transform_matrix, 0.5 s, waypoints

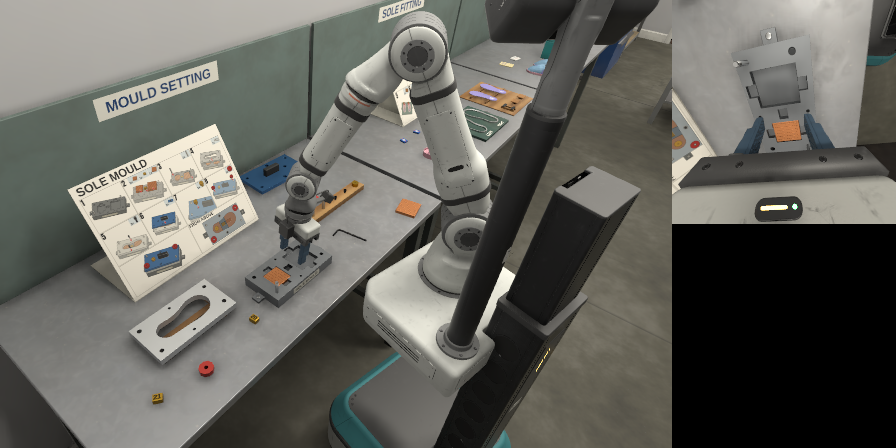R 359 259 84, 8 7 -99, -99 -11 -9, 57. Base. Camera -323 750 885, 56 -52 -64, -64 -77 6
matrix: 0.113 -0.990 0.080 0.359 -0.992 -0.108 0.070 0.259 -0.060 -0.087 -0.994 0.084; gripper: 0.057
base: 0.000 0.000 0.000

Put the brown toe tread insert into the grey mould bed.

matrix: -0.292 -0.956 0.010 0.364 -0.956 0.292 0.006 0.093 -0.008 -0.008 -1.000 0.107; gripper: 0.075
